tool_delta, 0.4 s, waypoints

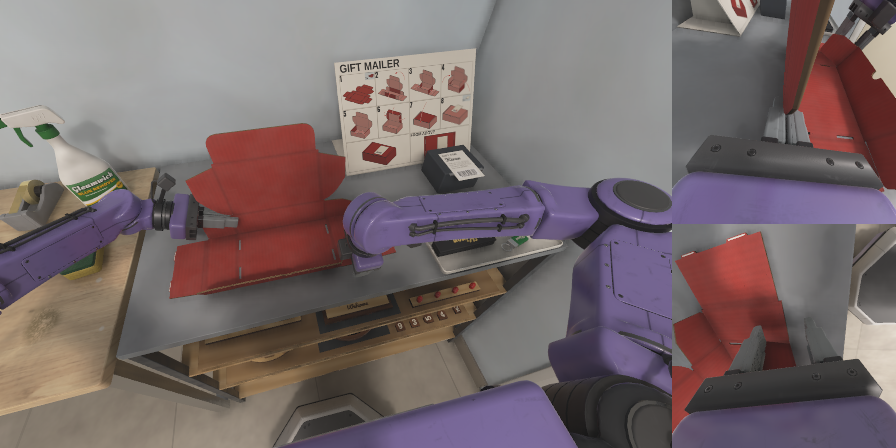R 44 515 315, -6 96 28, 22 29 -93, 55. L -245 489 409, 91 37 22, 21 5 -98, 6. Base. Head -12 51. Camera 549, 0 78 63, 100 0 0

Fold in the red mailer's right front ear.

R445495504501500500489 L500500500500499501498 B500500500 E501500
